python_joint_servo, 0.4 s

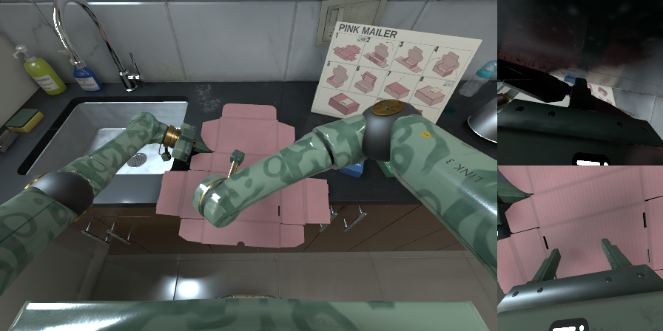R joints 82 0 -113 104 73 -106 153, 403 43 904, 56 -3 -83, -6 -100 0, 78. L joints 54 21 -50 40 139 -89 106, 555 114 881, -4 -88 -47, 100 -4 0, 0. Torso joints 378. Base. Head 0 54. Camera 125 0 1405, 58 0 -81, 0 -100 0
right.servo_j([1.431, -0.005, -1.975, 1.817, 1.277, -1.844, 2.675])
right.gripper.move(0.078)
left.servo_j([0.946, 0.359, -0.871, 0.703, 2.430, -1.551, 1.858])
left.gripper.move(0.000)
torso.move(0.378)
base.move(0.000, 0.000, 0.000)
head.move(0.000, 0.948)

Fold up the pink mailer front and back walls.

right.servo_j([1.364, -0.062, -2.049, 1.678, 1.104, -1.818, 2.688])
left.servo_j([0.950, 0.355, -0.871, 0.692, 2.433, -1.556, 1.855])
head.move(-0.001, 0.948)
